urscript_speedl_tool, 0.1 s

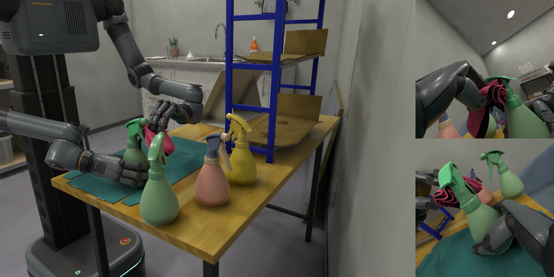R -202 368 791, 74 35 58, 62 -1 -78, 71, tips 18 2 124, 27 86 125, 6 94 125, -17 91 121. L -161 245 784, -44 44 -78, 3 88 48, 6, tips 13 -27 123, 24 -48 124, 6 -51 126, -13 -49 121. Base. Camera 413, 0 34 94, 100 1 0

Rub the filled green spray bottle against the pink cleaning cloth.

speedl(in_tool([0.000, 0.000, 0.000, 0.00, 0.00, 0.00]), a=5) # right
rq_move(105) # right
set_thumb([0.000, 0.000, 0.000]) # right
set_index([0.000, 0.000, 0.000]) # right
set_middle([0.000, 0.000, 0.000]) # right
set_ring([0.000, 0.000, 0.000]) # right
speedl(in_tool([0.000, 0.002, 0.005, 0.00, 0.00, 0.00]), a=5) # left
rq_move(255) # left
set_thumb([0.000, 0.000, 0.000]) # left
set_index([0.000, 0.000, 0.000]) # left
set_middle([0.000, 0.000, 0.000]) # left
set_ring([0.000, 0.000, 0.000]) # left
set_base([0.000, 0.000, 0.00])
